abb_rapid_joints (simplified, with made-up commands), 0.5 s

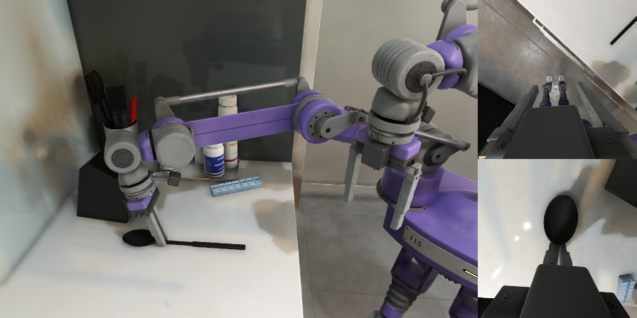R joints 24 66 89 7 99 22, 617 -435 14, -16 17 -97, -72 -70 0, 9. L joints -31 9 89 -2 87 31, 408 -65 226, 0 0 -100, 0 -100 0, 80. Torso joints 332. Camera 892 159 621, -55 -65 -53, -76 65 0
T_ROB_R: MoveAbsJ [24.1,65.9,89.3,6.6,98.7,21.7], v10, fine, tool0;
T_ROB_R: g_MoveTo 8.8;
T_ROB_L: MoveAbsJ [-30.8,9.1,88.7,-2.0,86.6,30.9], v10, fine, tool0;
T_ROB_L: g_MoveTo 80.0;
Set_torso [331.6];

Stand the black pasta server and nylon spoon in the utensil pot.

T_ROB_R: MoveAbsJ [23.2,50.7,94.2,1.5,92.8,24.2], v150, fine, tool0;
T_ROB_R: g_MoveTo 0.0;
T_ROB_L: MoveAbsJ [-30.8,9.2,88.7,-2.0,86.6,30.9], v10, fine, tool0;
